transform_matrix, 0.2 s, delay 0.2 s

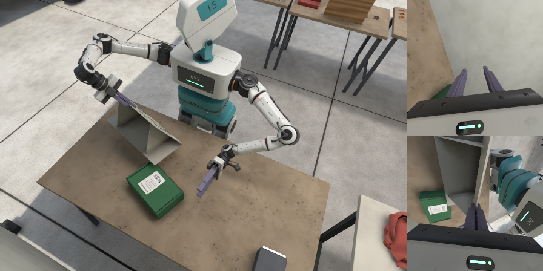R 400 -197 346, -31 50 -81, -85 24 47, 3. L 556 258 181, 100 -9 0, 0 0 100, 50. Base. Camera 981 451 1220, -55 -25 -80, -47 88 4
right matrix: -0.427 -0.849 -0.312 0.400 -0.834 0.236 0.499 -0.197 -0.350 0.473 -0.809 0.346; gripper: 0.003
left matrix: 0.088 0.000 0.996 0.556 0.996 0.001 -0.088 0.258 -0.001 1.000 0.000 0.181; gripper: 0.050
base: 0.000 0.000 0.000

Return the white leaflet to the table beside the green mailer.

right matrix: -0.155 -0.879 -0.450 0.390 -0.923 -0.034 0.384 -0.115 -0.353 0.475 -0.806 0.293; gripper: 0.000
left matrix: 0.086 0.000 0.996 0.556 0.996 0.000 -0.086 0.258 0.000 1.000 0.000 0.181
